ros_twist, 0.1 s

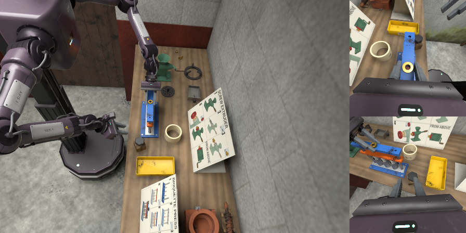R 355 -266 216, 66 27 -71, 38 -93 0, 31. L 478 -68 183, 0 -70 -71, -100 -1 1, 34. Base. Camera 481 -790 1162, 12 54 -83, 99 -3 12

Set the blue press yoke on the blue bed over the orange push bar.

right_twist: {linear: {x: 0.000, y: 0.000, z: 0.000}, angular: {x: 0.00, y: 0.00, z: 0.00}}
right_gripper: {position: 0.031}
left_twist: {linear: {x: 0.000, y: 0.000, z: -0.040}, angular: {x: 0.00, y: 0.00, z: 0.00}}
left_gripper: {position: 0.000}
cmd_vel: {linear: {x: 0.000, y: 0.000}, angular: {z: 0.00}}
